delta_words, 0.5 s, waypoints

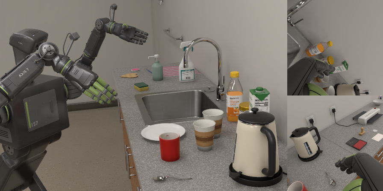R -161 367 1279, 51 74 45, 60 7 -80, 96, tips 15 -12 123, 21 106 124, 4 106 125, -13 107 122, -28 104 102. L -58 250 1840, 34 -1 -94, -86 -41 -31, 96, tips 15 12 123, 21 -106 124, 4 -106 125, -13 -107 122, -28 -104 102. Camera 696, -2 29 96, 100 7 0

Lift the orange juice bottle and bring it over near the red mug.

R left 35 down 40 away 3 tipaway 9 cw 6 tipleft 17i500500500r500500500 L right 0
